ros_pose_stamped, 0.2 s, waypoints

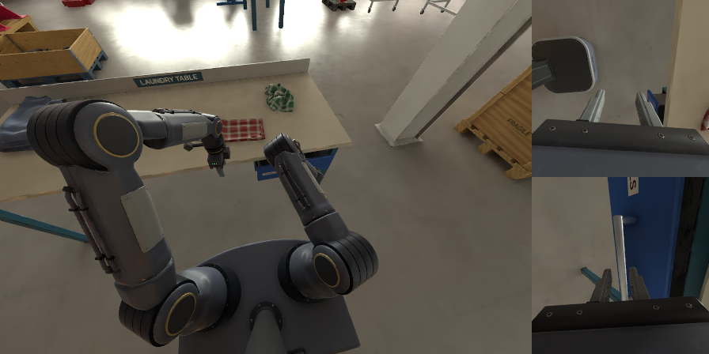R 556 -314 710, 63 0 -78, 78 0 63, 27. L 489 75 976, 0 0 -100, 99 -17 0, 49. Base. Head -12 57. Camera 42 -14 1570, 53 -11 -84, -20 -98 0
right_pose: {position: {x: 0.5560, y: -0.3136, z: 0.7098}, orientation: {x: 0.665, y: 0.669, z: 0.237, w: 0.235}}
right_gripper: {position: 0.0270}
left_pose: {position: {x: 0.4893, y: 0.0752, z: 0.9760}, orientation: {x: -0.765, y: -0.644, z: 0.000, w: 0.002}}
left_gripper: {position: 0.0485}
base: {forward: 0.0000, left: 0.0000, turn_left: 0.000}
head: {pan: -0.202, tilt: 1.002}

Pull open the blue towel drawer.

right_pose: {position: {x: 0.5593, y: -0.3140, z: 0.7107}, orientation: {x: 0.670, y: 0.675, z: 0.219, w: 0.218}}
left_pose: {position: {x: 0.4892, y: 0.0751, z: 0.9762}, orientation: {x: -0.765, y: -0.644, z: 0.000, w: 0.002}}
base: {forward: -0.0001, left: 0.0000, turn_left: 0.000}
